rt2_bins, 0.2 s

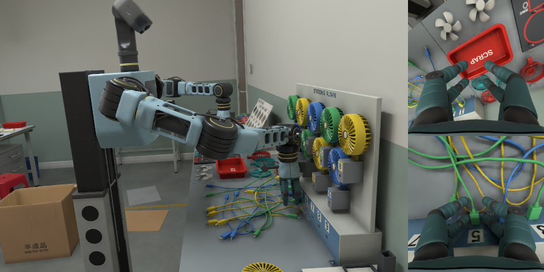R 558 -95 843, 4 -1 -100, 12 99 0, 22, tips 19 -20 131, 19 18 130, -19 19 131, -19 -19 131. L 377 320 964, 0 0 -100, 48 88 0, 26, tips 18 21 131, 19 -21 131, -19 -21 131, -19 21 131. Base. Camera 304 -1063 1288, -2 98 -22, 100 0 -7

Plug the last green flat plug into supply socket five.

0 128 128 128 128 128 128 194 128 129 128 128 123 127 128 127 128 128 128 128 128 128 128 128 128 128 197 128 128 128 128 128 128 128 128 128 128 128 128 128 128 128
